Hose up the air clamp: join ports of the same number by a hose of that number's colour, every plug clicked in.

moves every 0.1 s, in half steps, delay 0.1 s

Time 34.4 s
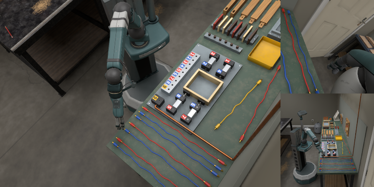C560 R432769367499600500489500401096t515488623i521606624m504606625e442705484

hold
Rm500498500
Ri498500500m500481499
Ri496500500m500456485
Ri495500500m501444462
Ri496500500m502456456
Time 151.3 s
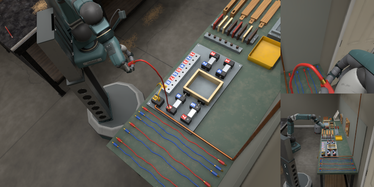C560 R463679378547588508501508400002t519533607i519554608m507545563e383646476

R517504428502518486500
R520506430504518487500
R523508429504518487500t501524484
R525510427502516486500
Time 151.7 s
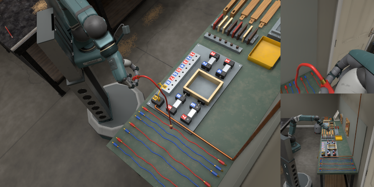C560 R468680361557582503486513402002t519533607i519554608m507545563e392649462

R529512428502516486500
R533516427502516486500
R540522426505516485500
R544528424505516485500
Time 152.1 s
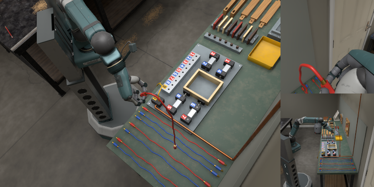C560 R475683346564577498477517404002t517533607i519554608m507545563e397654452

R548534423505514485500
R549546429504514487500
R533568451504512489500
R510584477503510492500
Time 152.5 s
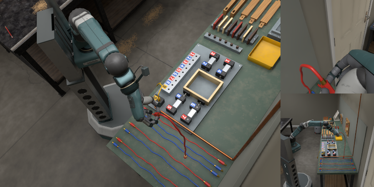C560 R486694329571570494468525408002t517533607i519554608m507545563e408668434

R480586511503506496500
R459582535502502500500
R449578548501500504500
R446576551
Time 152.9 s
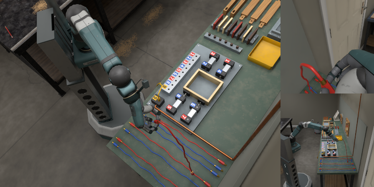C560 R479713335571570494466526410002t517533607i519554608m507545563e403661441

R447576549501498506500
R447576549501498506500
R448576552503500507500
R448576552503500507500
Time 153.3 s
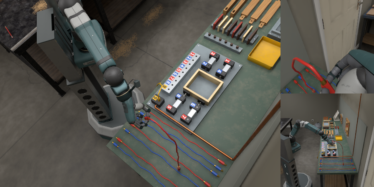C560 R467730346569573494466525410002t517533607i519554608m507545563e398655448

R449576550501500506500
R449576550501500506500
R449576550503500507500
R451574550503500507500
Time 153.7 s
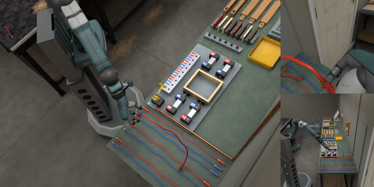C560 R457745356566575495465525410002t516533607i519554609m507545563e395653451

R451576548
R453576547501500504500
R454578545503500505500
R456578543503500505500
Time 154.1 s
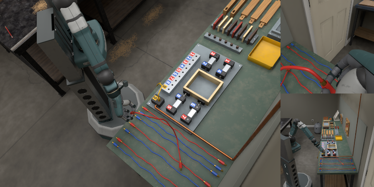C560 R447761367564577496464525410002t515533607i519554608m507545563e393653452

R458578541501500504500
R458578541501500504500
R459578539501502504500
R461578538501502504500
